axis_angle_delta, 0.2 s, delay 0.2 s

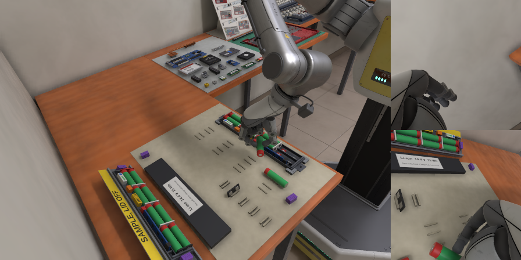R 544 -149 57, -10 12 -99, 60 -78 -15, 3, tips 17 37 123, 19 65 124, 7 49 68, -11 46 60. L 625 300 306, 0 0 -100, -100 0 0, 104, tips 9 10 133, 25 -112 135, 6 -113 135, -11 -113 131. Base. Camera 930 140 530, -41 -64 -65, -79 61 -10

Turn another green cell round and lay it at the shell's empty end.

right position: -1.9 1.6 0.6; rotation: 0.09 0.03 -1.00 45.8; gripper: 0.0; thumb: 0.1 1.0 -0.3; index: 0.1 -1.0 -0.4; middle: 0.0 -0.1 0.1; ring: 0.0 0.0 0.0
left position: 0.0 0.0 0.0
